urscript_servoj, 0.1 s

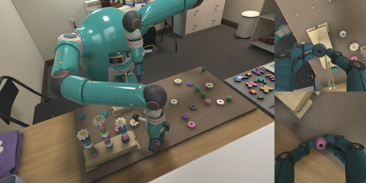R joints 116 50 -77 70 93 -88 -78, 634 -151 30, -1 0 -100, -55 83 0, 22, tips 0 -20 146, 12 19 147, -12 19 147. L joints 145 40 -84 105 -66 84 60, 397 -49 159, 0 0 -100, 82 -57 0, 25, tips 0 21 145, 12 -22 147, -12 -21 147. Torso joints 309. Base. Camera 909 -345 581, -67 35 -65, 55 83 -12
servoj([2.0236, 0.8811, -1.3490, 1.2266, 1.6268, -1.5347, -1.3589]) # right
rq_move(211) # right
set_thumb([0.000, -0.020, 0.146]) # right
set_index([0.012, 0.019, 0.147]) # right
set_middle([-0.012, 0.019, 0.147]) # right
servoj([2.5235, 0.6926, -1.4613, 1.8362, -1.1564, 1.4658, 1.0452]) # left
rq_move(204) # left
set_thumb([0.000, 0.021, 0.145]) # left
set_index([0.012, -0.022, 0.147]) # left
set_middle([-0.012, -0.021, 0.147]) # left
set_torso([0.309])
set_base([0.000, 0.000, 0.0000])

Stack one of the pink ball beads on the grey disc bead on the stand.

servoj([2.0266, 0.8816, -1.3626, 1.2251, 1.6343, -1.5243, -1.3608]) # right
rq_move(245) # right
set_thumb([0.000, -0.018, 0.145]) # right
set_index([0.012, 0.018, 0.146]) # right
set_middle([-0.012, 0.017, 0.146]) # right
servoj([2.4897, 0.6834, -1.4867, 1.8597, -1.1982, 1.4275, 1.0614]) # left
rq_move(235) # left
set_thumb([0.000, 0.016, 0.144]) # left
set_index([0.012, -0.019, 0.146]) # left
set_middle([-0.012, -0.018, 0.146]) # left
set_torso([0.311])
